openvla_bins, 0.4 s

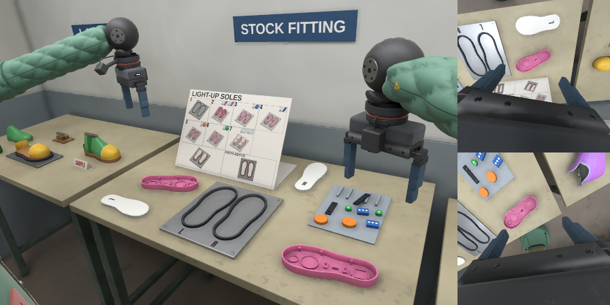R 274 54 608, 8 91 42, 60 29 -74, 110. L -273 -132 990, 8 90 42, -60 -29 74, 110. Base. Camera 574, -8 -90 -42

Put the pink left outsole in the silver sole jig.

128 128 127 128 128 128 255 128 128 127 128 128 128 255 143 133 128
